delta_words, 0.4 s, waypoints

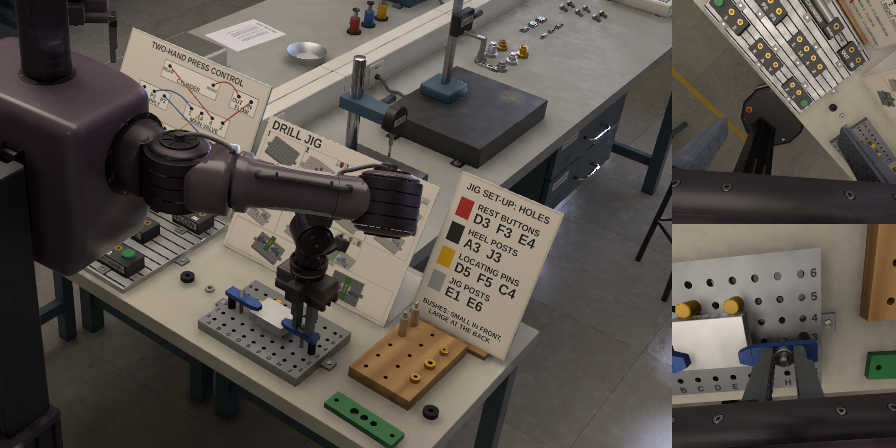R 39 1196 1406, 0 100 0, 80 0 -60, 19. L -411 820 1695, 0 100 0, 99 0 14, 110. Base. Camera 1274, 5 57 82, 100 -8 0

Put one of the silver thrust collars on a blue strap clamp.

R down 1 tipaway 0 open 15 L right 0 tipaway 0 B500500500
